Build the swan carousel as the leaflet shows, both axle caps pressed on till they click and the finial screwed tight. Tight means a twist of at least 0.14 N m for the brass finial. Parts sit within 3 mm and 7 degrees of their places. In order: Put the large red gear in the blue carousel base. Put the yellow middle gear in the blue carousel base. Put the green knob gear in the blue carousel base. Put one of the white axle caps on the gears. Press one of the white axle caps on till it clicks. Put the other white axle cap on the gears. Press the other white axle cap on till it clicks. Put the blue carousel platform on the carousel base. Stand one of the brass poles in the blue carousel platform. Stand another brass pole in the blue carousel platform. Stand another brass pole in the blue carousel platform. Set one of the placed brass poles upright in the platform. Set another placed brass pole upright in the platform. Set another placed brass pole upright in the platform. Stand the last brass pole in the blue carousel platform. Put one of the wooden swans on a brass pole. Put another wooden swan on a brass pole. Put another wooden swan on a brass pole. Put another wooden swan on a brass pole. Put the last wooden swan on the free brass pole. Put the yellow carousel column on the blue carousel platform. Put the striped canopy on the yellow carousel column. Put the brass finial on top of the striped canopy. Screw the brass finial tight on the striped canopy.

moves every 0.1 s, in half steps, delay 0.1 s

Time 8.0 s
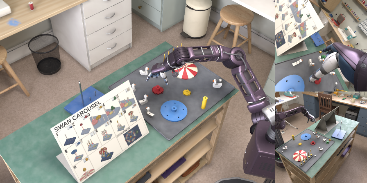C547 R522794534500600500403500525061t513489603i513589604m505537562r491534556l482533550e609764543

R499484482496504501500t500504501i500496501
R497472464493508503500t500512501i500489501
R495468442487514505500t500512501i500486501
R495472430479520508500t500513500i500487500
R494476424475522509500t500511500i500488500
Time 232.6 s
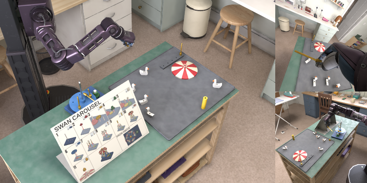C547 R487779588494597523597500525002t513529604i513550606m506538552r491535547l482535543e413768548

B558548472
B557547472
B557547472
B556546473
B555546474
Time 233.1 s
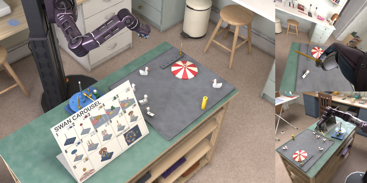C547 R507779603496597524599500515002t513529604i513550606m506538552r491535547l482535543e430768572

B553544475
B552543475
B549541476
B548540476
B546539477
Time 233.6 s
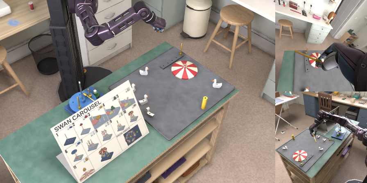C547 R528779616498597524600500505002t513529604i513550606m506538552r491535547l482535543e447768592

B544537478
B541534481
B539532481
B535530483
B532527484
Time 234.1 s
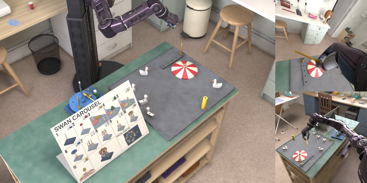C547 R545779624500597524600500497002t513529604i513550606m506538552r491535547l482535543e462768608

B529525486
B526522487
B523519489
B520517490
B515514492
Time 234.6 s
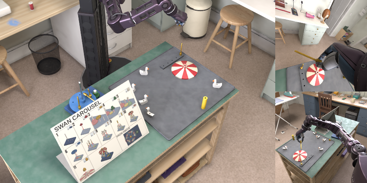C547 R556779629502597524600500492002t513529604i513550606m506538552r491535547l482535543e473768617

B512511494
Rt503518493i503481492r500501499 B509508496
B505504498
hold
Rt505518494i497480491
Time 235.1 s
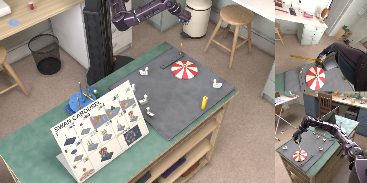C547 R561779631502597524599500490001t512529604i520549606m506538552r492536547l482535543e477768621

hold
Rt510517494
Ri502483493
hold
Rt500521492i503484493
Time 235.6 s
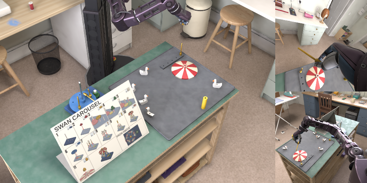C547 R561779631502597524599500490003t518527605i513548605m506538552r492536547l482535543e477768621

Rt497519492
hold
Rt496518493
hold
R497500496t496517494i503481492
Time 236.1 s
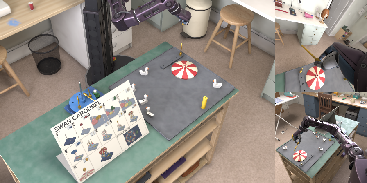C547 R561779631502597524599500490002t518529604i513549606m506538552r492536547l482535543e477768621

R492506477498502500500
R485516452496506501500
R476536429490510502500t503518493i495481490
R472552416484516503500t503512495i495491496e454498494
R471560412480520504500e454498494
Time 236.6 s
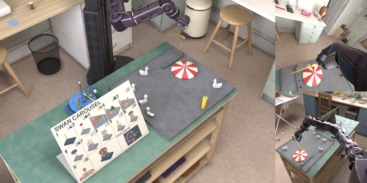C547 R558783623502598521599500487000t511540601i519537601m506538552r492536547l482535543e474769620

R473562411478522504500t504495504i498506504m500499510r500498509l501498507e461500497
R473566413477524506500i499505503
R473568413475526507500t506497503i499504502
R474568415475526507500t506501500i500499500
R478558427479524508500t506502500m500500498r500500498l500500499
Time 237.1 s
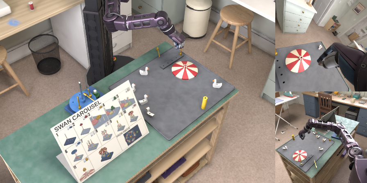C547 R551799600500600503595501468000t507537603i515540604m506537562r492534555l482533550e465769620

R488532459487514505500l500500498
Rt505501500i500501500m500500497
Rm500500497r500500498l500500498
R498498502i501501500l500501498
Rt505500500r500501498
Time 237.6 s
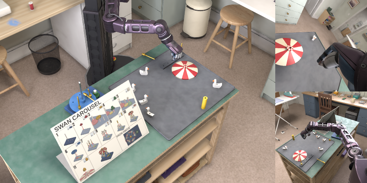C547 R548807589497600493591500458000t507538603i515540604m506537559r492534553l482533548e464770620

R500500502
Ri500501501 B502503496
B506508489
Rt504499500 B511513482
B514518475
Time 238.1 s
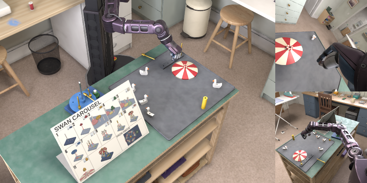C547 R547807589497600493590500457000t508538602i516540605m506537557r492535551l482534546e464770621

Ri501501500 B518523468
B522528461
Rt503500500 B526533455
B530536449
B533540443
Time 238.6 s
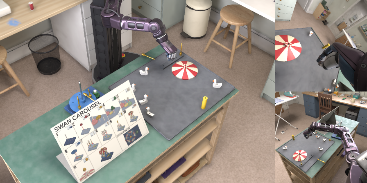C547 R540807589496600494584500445000t508537602i517540604m506537557r492535551l482534546e462770631

Rt503499500 B537543438
B538545435
B541548431
B543551427
Ri500502501 B545552424
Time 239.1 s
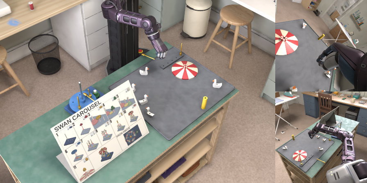C547 R528807591495600495569500427000t508537602i517540604m506537557r492535551l482534546e461770651

Rt502495502i499505502m500500505r500499505l500499504 B547554422
B547554422
B548555420
Rt501499501i499500500r500500501 B547555421
Rt501500501 B548555420
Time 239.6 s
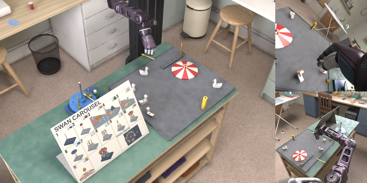C547 R514807598493600497544500410000t510532603i516545606m506537562r492534556l482533550e467770674

Rt501498500i499498499 B546553423
Rt502505498i501491497m500500499r500500499l501500499 B545553424
Rt502512495i502485494m500500497r500500497l501500498 B544551426
Rt503516494i503483492 B543549429
Rt502511496i502489495m500500497l501500498 B540547433
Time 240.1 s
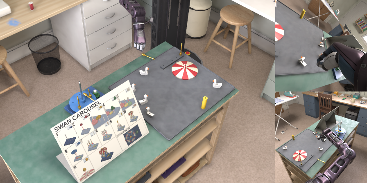C547 R502807609493600499517500401000t511533603i515540605m506537561r492534555l482533549e480770695

Rt502502500i501499500m500500497r500500498l501500498 B536543438
Rt502501500r500500498l500500498 B533540442
Rm500500497r500500498l500500498 B530536448
Rt502502499i501498499m500500499r500501498l500501499 B527533454
Rl500501499 B522528461
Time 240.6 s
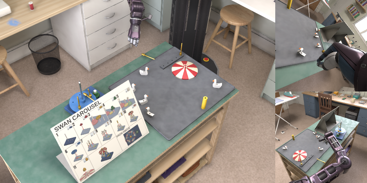C547 R495807619493600500494500400000t510532603i515541605m506537557r492534551l483533546e493770708

Rl500501500 B519524467
Rm500500501 B515519474
Rr500500501 B510513481
B506508488
B503504495
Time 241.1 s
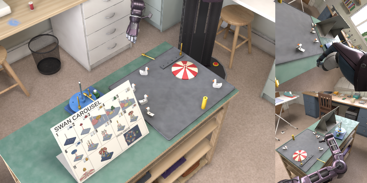C547 R493807624493600501482500402000t510531603i516539604m506537557r492535550l482534546e501770714

Ri500501500 B503505494
B505510486
B509518474
B513525464
B517532455
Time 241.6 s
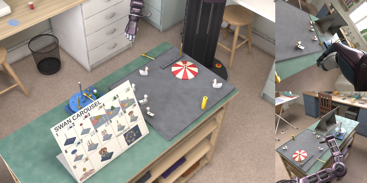C547 R491807629493600502477500403000t510531603i516539604m506537557r492535551l482534546e505770717

B520538445
B523543438
B526547432
Rt501503499 B529550427
B531553422
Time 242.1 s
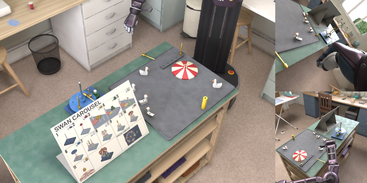C547 R490807646493600503457500410000t510531603i516539604m506537557r492535551l482534546e521770730

B531553422
B530553422
B530553422
B529551424
B528549427
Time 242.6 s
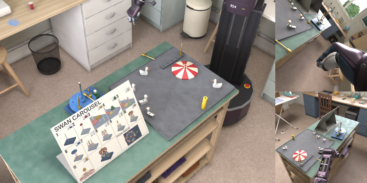C547 R493807670494600505433500426000t510531603i516539604m506537557r492535551l482534546e547770741

B526546433
Ri501501500 B523541441
B520535449
B516529457
B512523466
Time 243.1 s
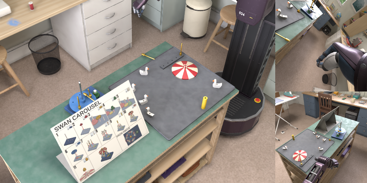C547 R501807688496600506417500444000t510531603i517539604m506537557r492535551l482534546e570770745

B508516477
B504509488
hold
hold
hold
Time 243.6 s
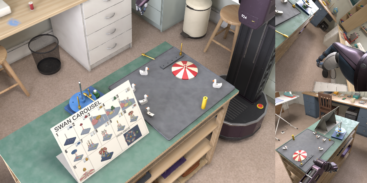C547 R504807694496600507413500451000t510531603i517539604m506537557r492535551l482534546e578770745

hold
hold
R504498477502498502500t501501499i500502500l500500501
R506502454507496503500t501496500i499509502m500500502r500500502
R509516427514490510500t501489501i499518503m500500504l500500501
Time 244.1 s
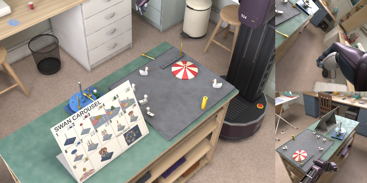C547 R504807693496600507413500450000t510531603i517539604m506537557r492535551l482534546e577770744

R512530412521484514500t501488501i498522502m500500505l500500501
R513538410526480517500i498519501r499500502l500500501
R512540414526480517500t500496500i498507498l500500501
R511540420526480519500l500500501
R512542422525480522500t501501500r500500501l500500501
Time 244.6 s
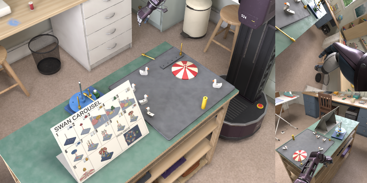C547 R506814674483596522420500440017t511519604i514560607m506537562r491534554l482534548e571775733

R512542424525480522500
R512544424523480522500i499499500
R513548420523480522500r500499501e486524438
R513554418521482523500t500501501l500499501e487518433
R512558422516484519500e489514431
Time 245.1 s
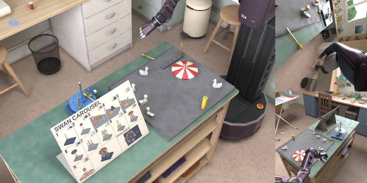C547 R507825655461585537432500427015t512520604i513558606m506537562r491534555l482534549e566782718

R510560435511488514500e495520440
R507552462506494509500l501500501e498518458
R505542485e502518479
R502524498
hold
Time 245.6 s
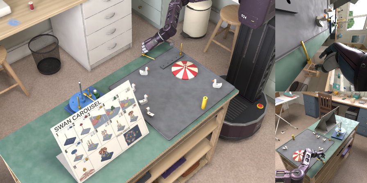C547 R509838642449576540438500422014t512521605i513558606m506537562r491534556l482533550e565786705

hold
hold
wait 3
R502496502
hold
hold
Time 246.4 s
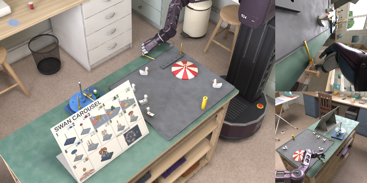C547 R508839642449576540438500421014t512521605i513558606m506537562r491534556l482533550e565787705

hold
R501514504
R499528506500502500500
R499532506
R502526502
R504520499
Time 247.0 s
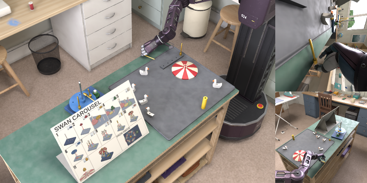C547 R508844643450576541437500422014t512521605i513558606m506537562r491534556l482533550e565789704

R502512500
R502504500
hold
hold
Rt500506500i500493500
hold
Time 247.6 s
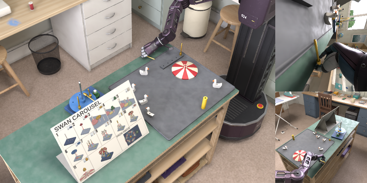C547 R508847643450576540437500422014t512521605i513558606m506537562r491534556l482533550e566790704

Rt500506500i500493500
Rt500506500i501493500
Rt500506500i501493500
Rt501504498i501495498
R502500500t501508497i501491496m500500498r500500498l500500498
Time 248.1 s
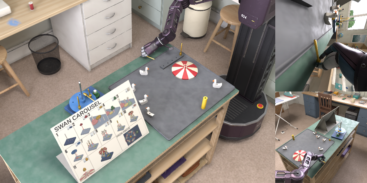C547 R508847643450576540437500422004t512527606i513550607m506537562r491534556l482533550e566790704

Rt502512496i502488495m500500497
R502498500i502489496r500500497
R502496500t502512496i502489496m500500497l501500498
R502492500m500500497r500500498
R504484497r500500498l501500498
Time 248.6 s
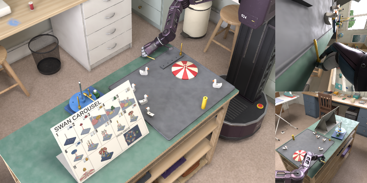C547 R508847643450576540437500422003t513528605i513549606m506537559r491533553l482533548e566790704

R507476495m500500497r500500498l500500498
R516468489
R521464484m500500498r500500498l500500498
R518474486m500500498r500500498
hold
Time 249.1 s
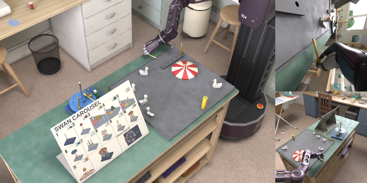C547 R511840641450576540437500422003t513528604i513549606m506537555r492533550l482533545e565788704

hold
Rm500501498r500501499l500501499
hold
R504486497497502496500
R505466493492502491500
R506452487487504484500i502488496r500501499l500501499
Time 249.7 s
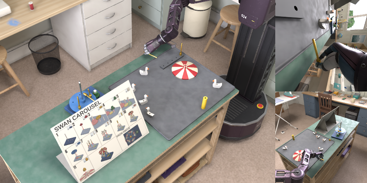C547 R511839640451577540437500422003t513528604i513549606m506538552r492534548l482534543e565787704

R509450482481506477500
R510452480476506472500
R512456479474506470500
R512460477474506470500r499501499
R512464477474506470500
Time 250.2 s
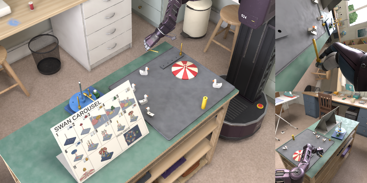C547 R513829636468591528434500425003t513528604i514550606m506538552r492535547l482535543e564782705

R512468477472506473500
R510472480472508473500
R510472478472508473500
R512472477472506473500
R512474477472506473500
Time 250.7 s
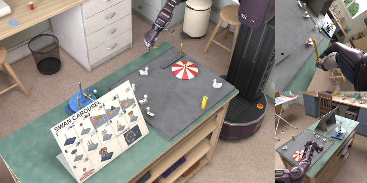C547 R516822630493600507429500429003t513528604i514550606m506538552r491536547l481535543e563780705

R512476479472506473500
R512476479473508475500
R512476477471508475500
R512476477471508475500
R514478477471506475500
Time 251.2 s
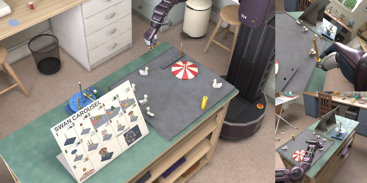C547 R520816623516597483425500433003t513528604i514550606m506538552r491536547l481535543e564780704

R516478475471506475500
R515478473469506475500
R517476470469506475500
R518476468469508477500
R523480461472506479500
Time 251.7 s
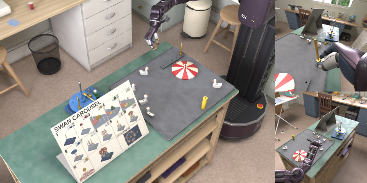C547 R523810616534584458422500437003t513528604i514550606m506538552r491536547l481535543e564783704

R528486454476504482500
R523492461486504488500
R514494479493502495500
hold
hold
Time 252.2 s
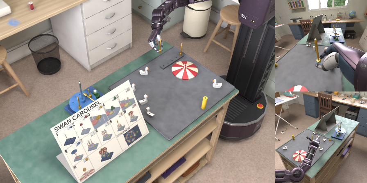C547 R528807606542571444420501440003t513528604i514550606m506538552r491536547l481535543e565786701

hold
hold
B500496503
B499488507
B498479513
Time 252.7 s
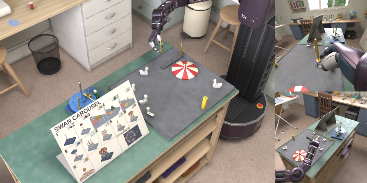C547 R528806606543571444420500440003t513528604i514550606m506538552r491536547l481535543e564786702

B497471518
B497463523
B496456527
Rt503511497r500501500 B496450531
B496446534
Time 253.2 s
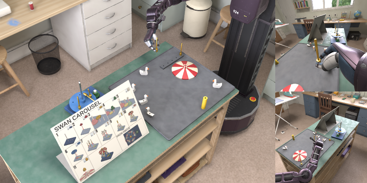C547 R522807609547571447425500434003t513528604i514550606m506538552r491536547l481535543e552786706

B496441537
B496439538
B496439538
B496438538
B496441537
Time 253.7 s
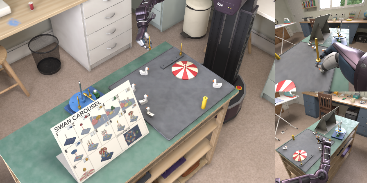C547 R513806612554571454435500424003t514528605i514549606m506538552r491536547l481535543e529786712

B496443536
B496446534
B496451531
B496458526
B497464522
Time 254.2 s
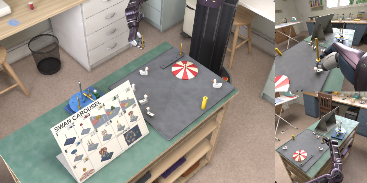C547 R504807614560571462446500416003t514528605i514549606m506538552r491536547l481535543e507786715

B498473517
B498481512
B499489507
Rt500511497 B500495503
B500495503
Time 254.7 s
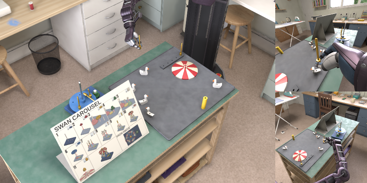C547 R500806614561571465450500414003t514528605i514549606m506538552r491536547l481535543e497786715

B501489507
B502482512
B502475517
B503468521
B503463524
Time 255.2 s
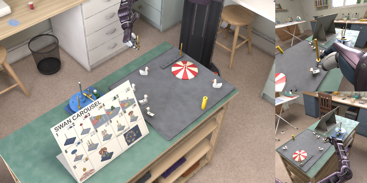C547 R497807612563571467453500412003t513528605i514549606m506538552r491536547l481535543e491786714

B504458528
B505453531
B506448534
B506445536
B506442538
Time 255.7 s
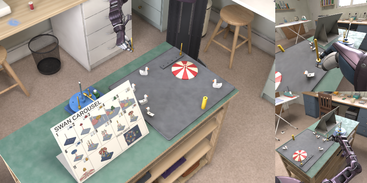C547 R489806607566571475464500407003t513528605i514549606m506538552r491536547l481535543e471786708

Rt502512496 B506440539
B507438541
B507437542
B507436543
B507436542
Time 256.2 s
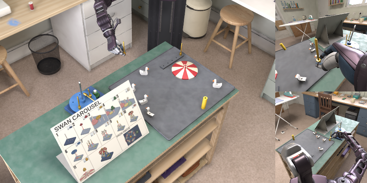C547 R478806599569571485478500402003t513528605i514549606m506538552r491536547l481535543e446786696

B507437541
B507439540
B507441539
B506443538
B505448534
